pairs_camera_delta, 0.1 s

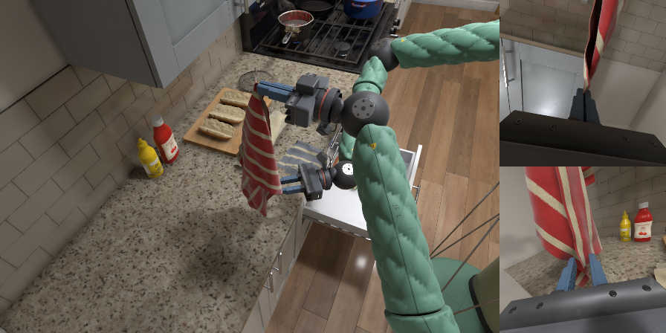R 87 62 973, -99 17 -3, -15 -76 64, 24. L 30 -164 674, -87 -33 37, -49 70 -53, 2. Base. Camera 1366, -8 -64 -76

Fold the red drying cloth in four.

R: position x=+0 y=+0 z=+0 | L: position x=+0 y=+0 z=+0 rotation rx=+0.0 ry=+0.0 rz=+0.0 grip=-2 | base forward=+0 left=+0 turn_left=+0.0
